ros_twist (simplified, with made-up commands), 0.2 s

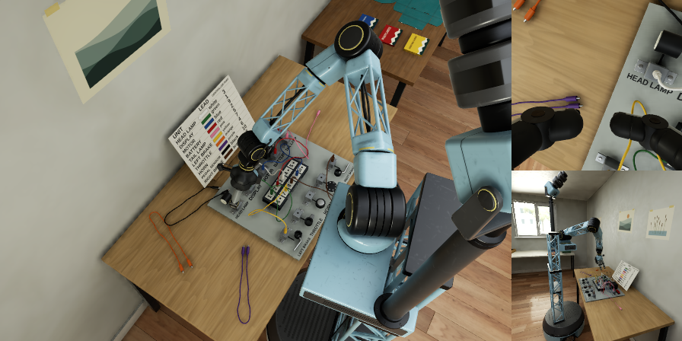R 514 -100 213, 11 29 -95, 10 -96 -28, 23, tips 0 -24 158, 30 125 157, 0 22 160, -30 123 158. Base. Camera 167 583 1657, 19 -49 -85, -93 -38 0

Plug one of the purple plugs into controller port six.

twist: {linear: {x: 0.026, y: 0.075, z: -0.017}, angular: {x: -0.13, y: -0.19, z: -0.43}}
gripper: {position: 0.023}
thumb: {thumb_x: 0.000, thumb_y: 0.000, thumb_z: 0.000}
index: {index_x: 0.000, index_y: 0.000, index_z: 0.000}
middle: {middle_x: 0.000, middle_y: 0.000, middle_z: 0.000}
ring: {ring_x: 0.000, ring_y: 0.000, ring_z: 0.000}
cmd_vel: {linear: {x: 0.000, y: 0.000}, angular: {z: 0.00}}
